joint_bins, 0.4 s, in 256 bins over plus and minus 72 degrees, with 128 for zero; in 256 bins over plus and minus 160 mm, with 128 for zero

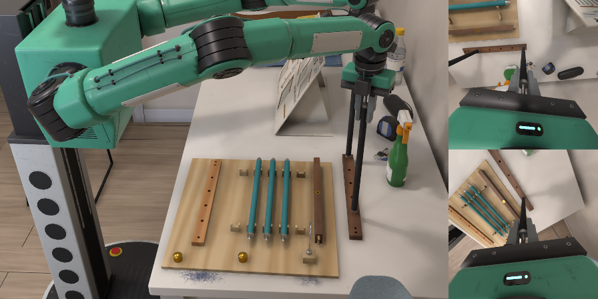R joints 116 8 -127 59 -50 78 152, 738 -78 1067, 0 1 -100, 91 -41 0, 15. L joints 95 24 -83 64 90 -101 -154, 739 173 1067, 0 0 -100, 24 97 0, 15. Torso joints 611. Base. Camera 580 -1228 1757, -13 81 -57, 99 12 -5

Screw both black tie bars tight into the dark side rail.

124 131 138 128 119 132 66 59 129 128 127 128 129 128 192 70 127 128 128 128
